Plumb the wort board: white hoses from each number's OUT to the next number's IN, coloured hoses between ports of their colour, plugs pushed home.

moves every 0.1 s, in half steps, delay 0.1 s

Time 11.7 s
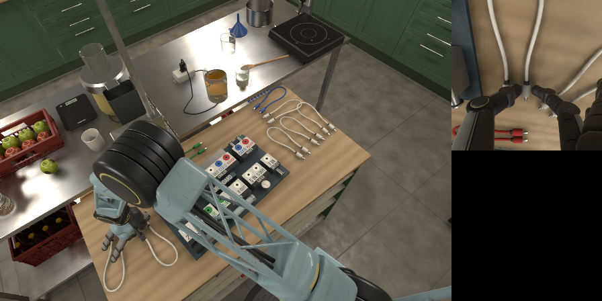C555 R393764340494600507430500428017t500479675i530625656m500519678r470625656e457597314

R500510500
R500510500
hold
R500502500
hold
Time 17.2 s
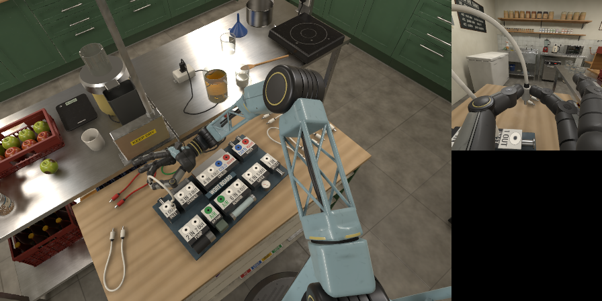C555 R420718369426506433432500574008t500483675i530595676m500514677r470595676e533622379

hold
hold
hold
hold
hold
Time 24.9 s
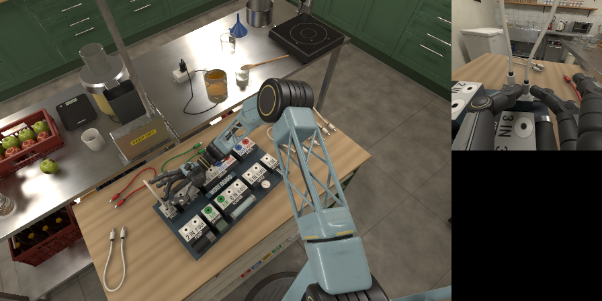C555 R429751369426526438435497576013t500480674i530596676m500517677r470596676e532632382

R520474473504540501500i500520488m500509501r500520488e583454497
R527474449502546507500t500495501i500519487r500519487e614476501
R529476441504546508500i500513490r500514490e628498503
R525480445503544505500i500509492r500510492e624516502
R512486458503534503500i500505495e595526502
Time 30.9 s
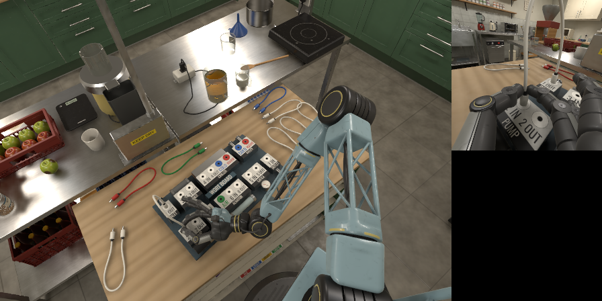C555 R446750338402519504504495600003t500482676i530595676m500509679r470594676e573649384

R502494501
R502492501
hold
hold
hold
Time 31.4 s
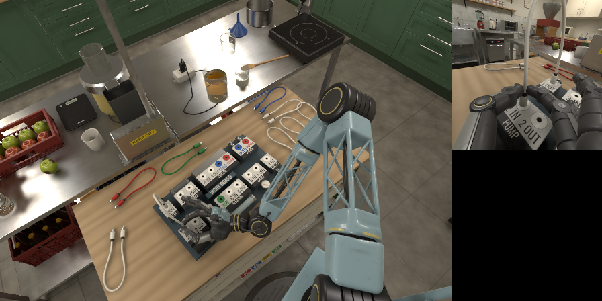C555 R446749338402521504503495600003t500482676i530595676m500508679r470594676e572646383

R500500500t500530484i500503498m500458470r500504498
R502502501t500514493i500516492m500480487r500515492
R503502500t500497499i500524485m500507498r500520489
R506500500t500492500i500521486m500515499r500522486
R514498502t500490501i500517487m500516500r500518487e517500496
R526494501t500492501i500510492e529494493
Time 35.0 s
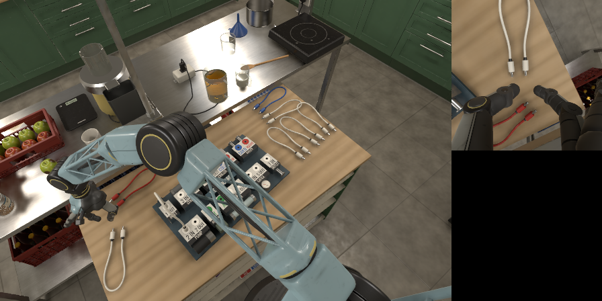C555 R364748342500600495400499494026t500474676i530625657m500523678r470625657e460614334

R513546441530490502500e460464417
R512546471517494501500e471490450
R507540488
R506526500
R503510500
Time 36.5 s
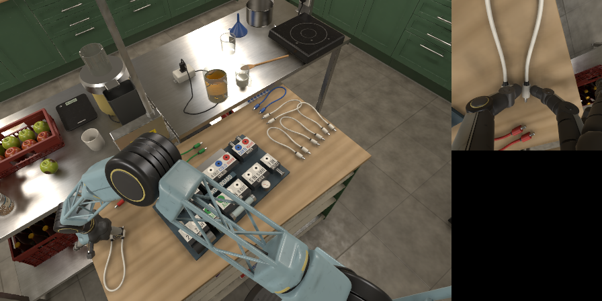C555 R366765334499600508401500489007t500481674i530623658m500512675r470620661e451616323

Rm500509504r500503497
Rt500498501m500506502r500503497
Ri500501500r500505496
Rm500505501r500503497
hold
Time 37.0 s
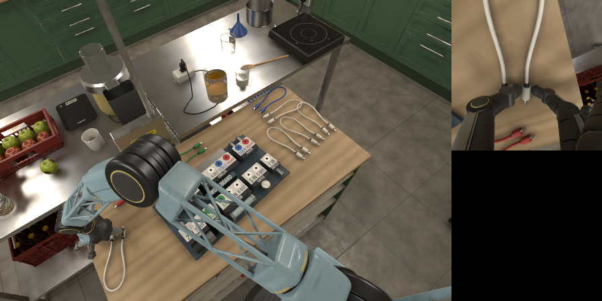C555 R366766334499600508401500489017t500479675i530626656m500519678r470621661e451617323

Rt500500501m500500501r500504496
R500504500t500504500m500496500
R500506500m500495500
Rt500499500m500494500
Rt500501500m500498499
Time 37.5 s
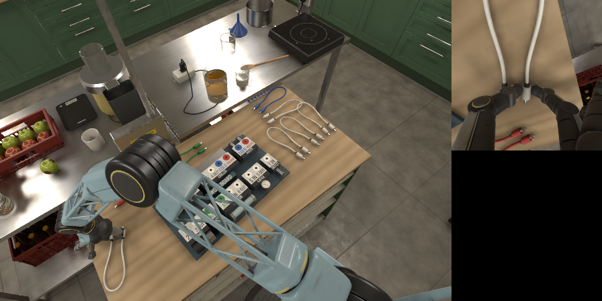C555 R366766334499600508401500489014t500480676i530625657m500518678r470620661e451617323

R501506498t500512495i500498502m500481492r500503498
R503504500t500525489i500494505m500465481r500499501
Rt500533483i500491508m500455471r500495504
Ri500491507r500491507
Ri500492506m500456471r500491507
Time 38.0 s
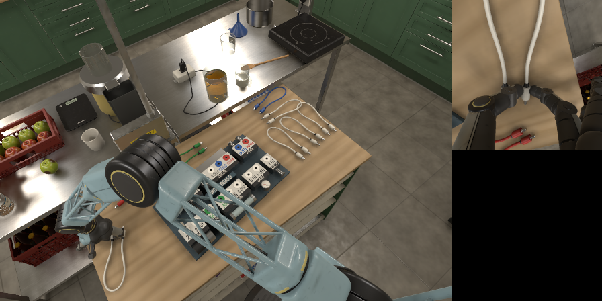C555 R366766334499600508401500489009t500483675i530617664m500514677r470616664e451617323

R498502499i500492506r500492506
R498500499i500492505r500494504
R498490499i500492505r500497502
R498478499
R500456500i500494503m500455471r500498501
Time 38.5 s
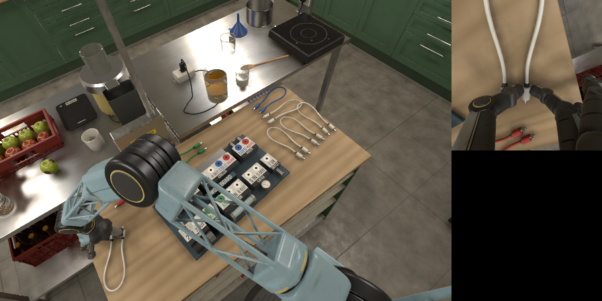C555 R366765334499600508401500489008t500483675i530606671m500515677r470608670e451616323

R502436501500502500500i500494503
R502416501498504499500
R507408498493506499500i500494503r500497502
R523418485481510497500
R543432474471512497500e562464554
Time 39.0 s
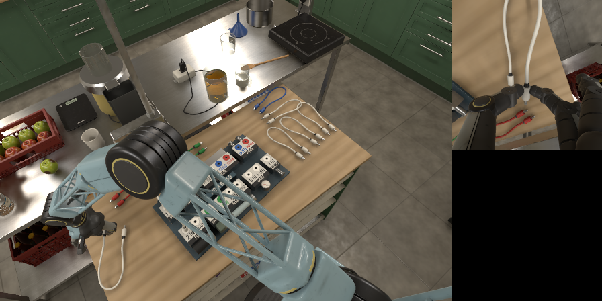C555 R368745333500600503400500494008t500483675i530598675m500515677r470605672e459603324

R566434459464504496500i500497501
R581422448463496498500
R586408441463490498500
R583402442465486495500
R582398446468484494500
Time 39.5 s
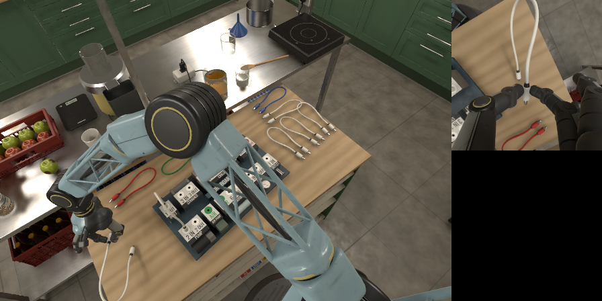C555 R385727321501597477400499492008t500483675i530595676m500515677r470603673e476593335

R579394449468486494500
R580390452470486493500e582464527
R579390456470488493500
R579390462471488491500
R581386466471490491500
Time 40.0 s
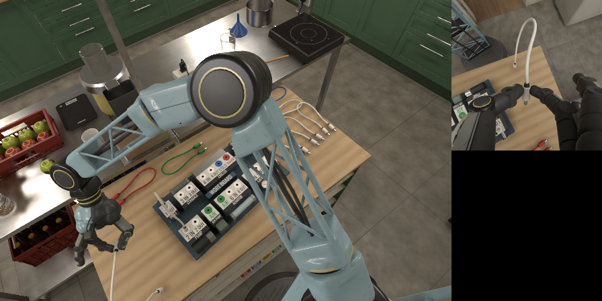C555 R404699308508589455402499480008t500483675i530595676m500515677r470603673e497581340

R579384475469494490500
R578384485469500490500
R577384502469506490500e587472505
R575384519470514493500e596472504
R566396545471526494500e597476503
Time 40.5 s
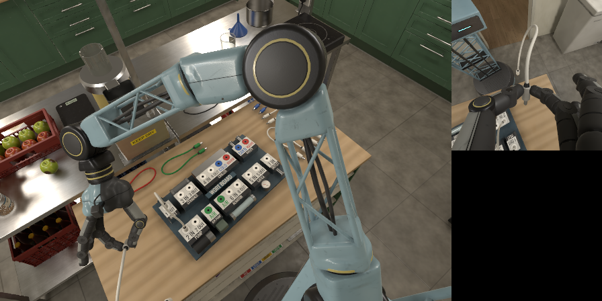C555 R426667305512574433402499482008t500483675i530595676m500515677r470603673e523568339

R556408568475534495500
R542424593477544496500
R531432612477552499500
R523442629479558500500
R515448635481560505500
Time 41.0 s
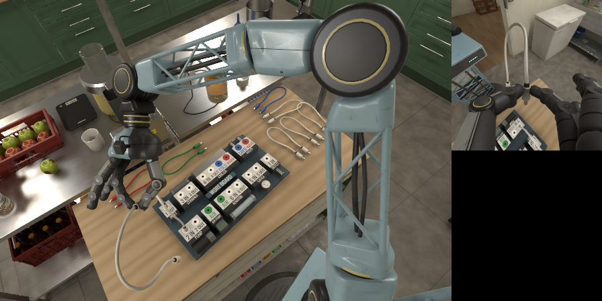C555 R435648325487561422401499517008t500483675i530595676m500515677r470603673e542563337

R506450633481558507500
R500446631479554509500
R497438625477550512500e553518521
R495432618476544516500e551524527
R495438603474534522500e546536539
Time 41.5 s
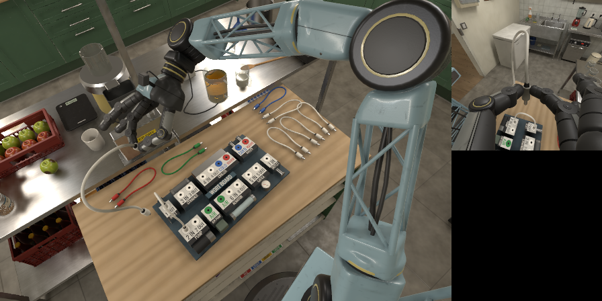C555 R436631361443543430422500563008t500483675i530595676m500515677r470603673e561566340

R494458589471526525500e540552552
R492506572472518524500
R495556553476512522500
R496600536480506520500
R496628523486502517500
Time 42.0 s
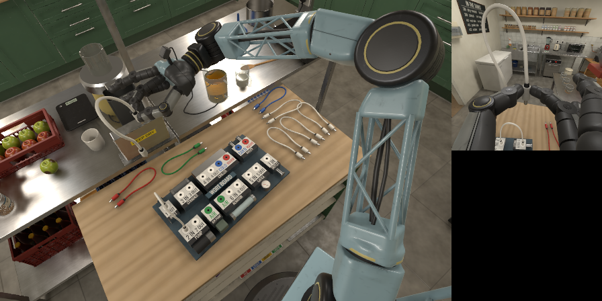C555 R434636379428516433432500573008t500483675i530595676m500515677r470603673e569583357

R498640514491502511500
R498642509494502508500
R500642506496500505500
R498644506497500503500
R498642506499500502500
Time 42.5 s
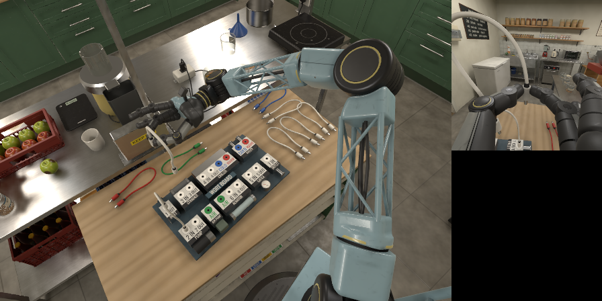C555 R434673381427506432432500573008t500483675i530595676m500514677r470603673e569609373

R500638503499500502500
R502624501
R500610503
R499588502
R500572500500502500500
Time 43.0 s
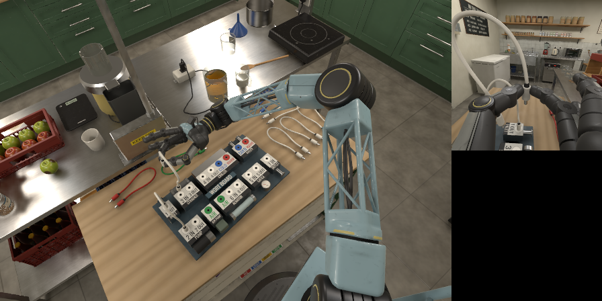C555 R434703382427505432432500573008t500483675i530595676m500514677r470603673e565631382

R500546500
hold
R500502500501500498500
hold
hold
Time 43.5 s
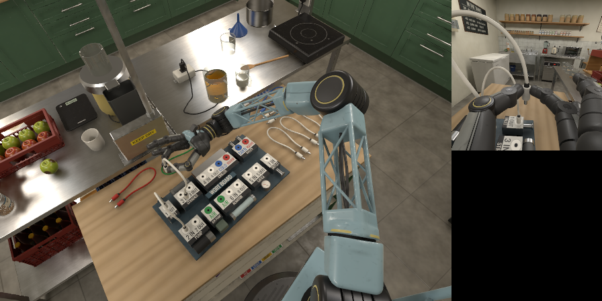C555 R434710382426505432432500574008t500483675i530595676m500514677r470603673e565635383

hold
R501516498
R500536500
R500546500
R498542499
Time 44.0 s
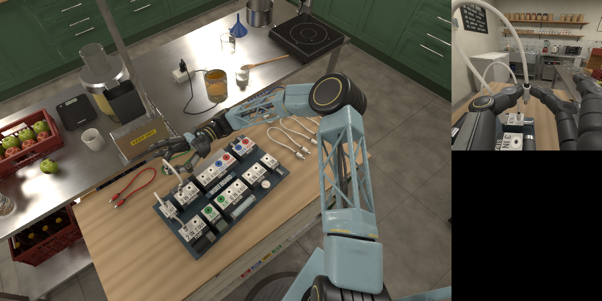C555 R434714382426505432432500574008t500483675i530595676m500514677r470603673e564637383

R498524499
R500510500
hold
hold
hold
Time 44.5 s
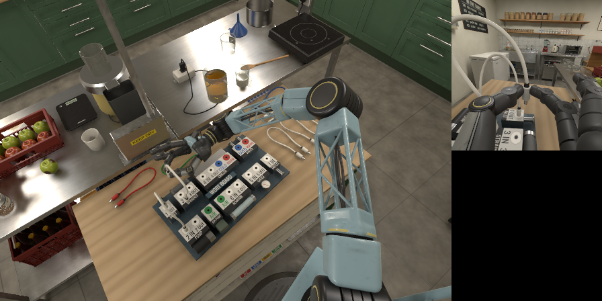C555 R434719382426505432432500574008t500483675i530595676m500514677r470603673e563642384

hold
hold
hold
hold
hold
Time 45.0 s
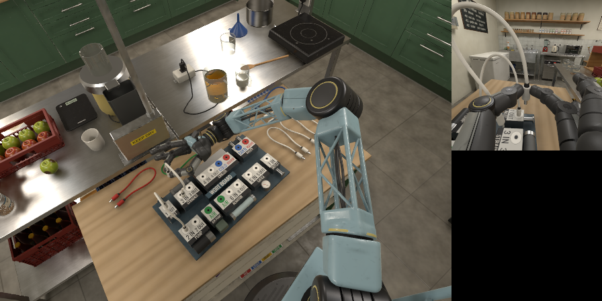C555 R434719382426505432432500574008t500483675i530595676m500514677r470603673e563642384

hold
hold
hold
hold
hold
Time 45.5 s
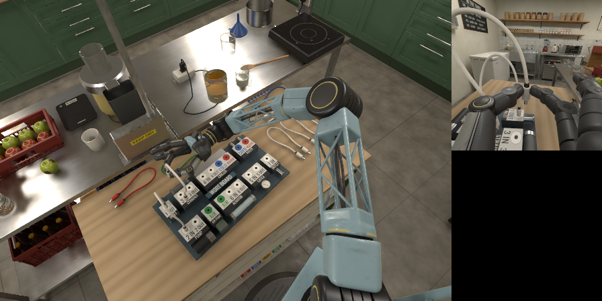C555 R434719382426505432432500574008t500483675i530595676m500514677r470603673e563642384

hold
hold
hold
hold
hold
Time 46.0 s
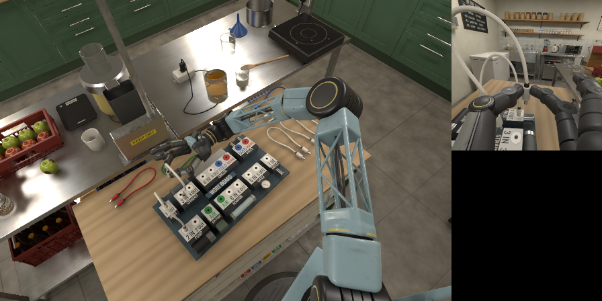C555 R434719382426505432432500574008t500483675i530595676m500514677r470603673e563642384

hold
hold
hold
R499518502
R497536503
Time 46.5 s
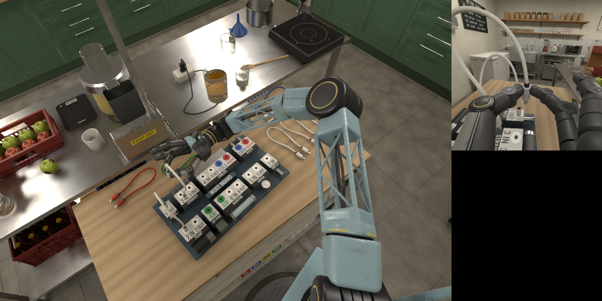C555 R434720382426505432432500574008t500483675i530595676m500514677r470603673e563642384

R496552505
R499558502
R503562497
R505562491503500497500
R509560486507500495500
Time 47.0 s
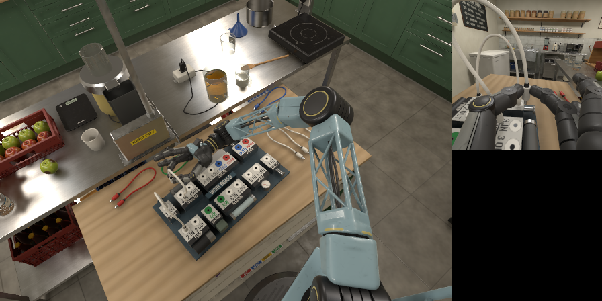C555 R434733382427505432432500573008t500483675i530595676m500514677r470603673e561651386

R512554479509500492500
R516546477511500491500
R515536479511500491500
R510520485
hold
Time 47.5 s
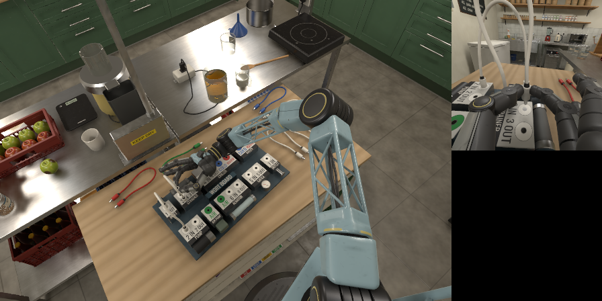C555 R437745377427515433432499573008t500483675i530595676m500514677r470603673e561653386

hold
R500500500
hold
hold
R497506500
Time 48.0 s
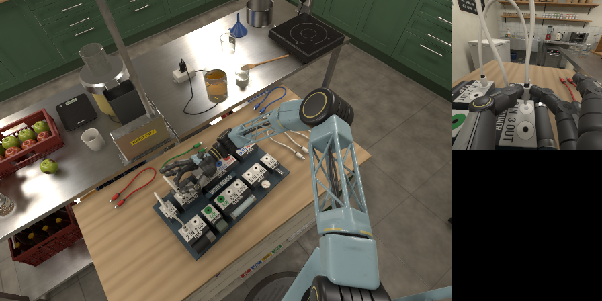C555 R437746376428515433432499573008t500483675i530595676m500514677r470603673e561653386

R496514499503500500500
R496518499
R497514500
R499512502
R499510502
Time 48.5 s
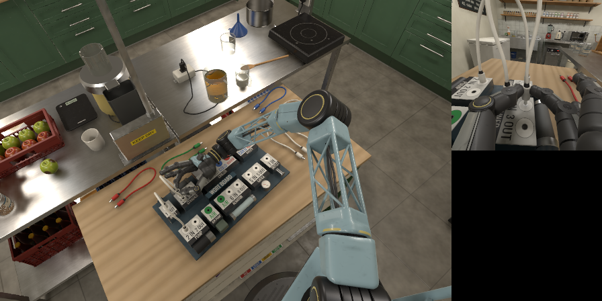C555 R437749377428516433432498573008t500483675i530595676m500514677r470603673e560655386

R500510503
R503508503t500531483m500456472r500501499
R503510503504502498500
R502510501508502494500
R502512501511500491500r500498501
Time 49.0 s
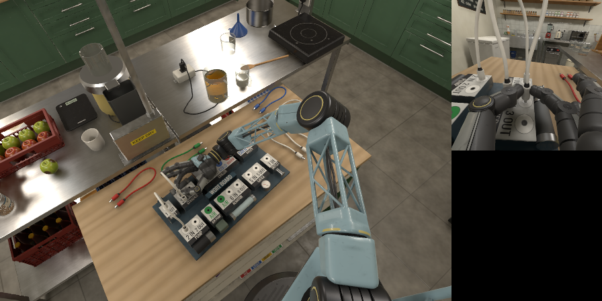C555 R437751377427518434432497574008t500483675i530595676m500515677r470604672e560655386

R499518502511500491500
R500520503508500494500r500496502
R502528501
R500536503m500455471
R500540503t500530484r500497501
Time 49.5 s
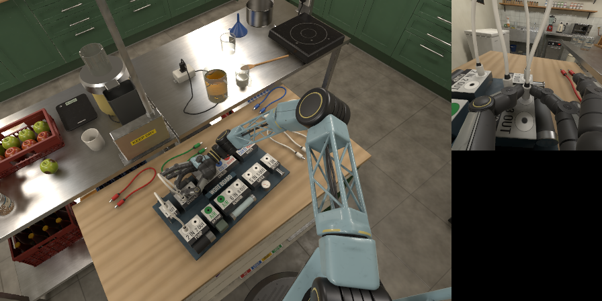C555 R437754377428524435432497573008t500483674i530595676m500515677r470600674e558653386

R497530497
hold
R497520497r500497501
R497512497
R497510497
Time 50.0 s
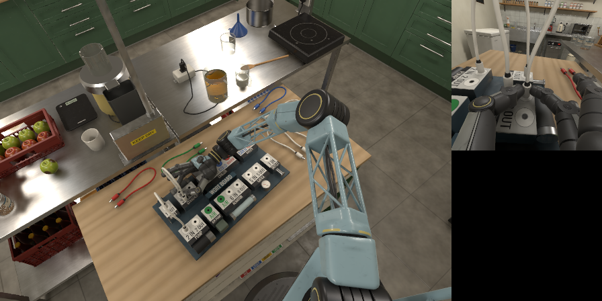C555 R437754377428524435432497573008t500484674i530595676m500515677r470596676e558653386

hold
hold
hold
R497504497
R497498497
